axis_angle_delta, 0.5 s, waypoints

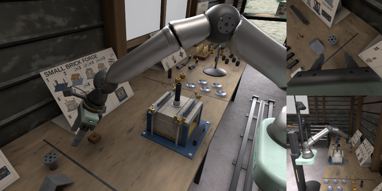R 689 395 119, 36 43 -83, 77 -63 0, 66. Base. Camera 252 665 556, 44 -73 -52, -86 -52 0

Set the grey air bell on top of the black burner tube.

position: 3.8 5.5 -2.2; rotation: 0.71 -0.62 -0.34 3.9
base: 0.0 -0.1 0.0
